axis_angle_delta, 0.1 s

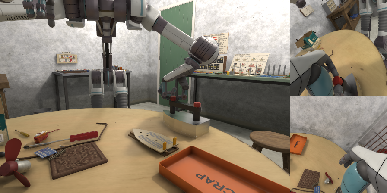R 613 -211 423, 0 0 -100, 100 0 0, 119, tips 21 -14 152, 30 130 154, 6 130 155. L 547 255 114, 1 0 -100, 33 95 0, 12, tips 24 -34 133, 26 -81 135, 9 -54 92. Base. Camera 1236 -54 291, -95 25 -21, 25 97 0

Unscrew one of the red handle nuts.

right position: 0.0 0.0 0.0; rotation: 0.99 0.08 0.09 0.1
left position: 0.0 -0.1 0.1; rotation: 0.03 0.11 -0.99 8.6; gripper: 0.4; thumb: 0.0 -0.6 0.0; index: 0.1 0.5 0.0; middle: 0.0 0.0 0.0
base: 0.0 0.0 0.0
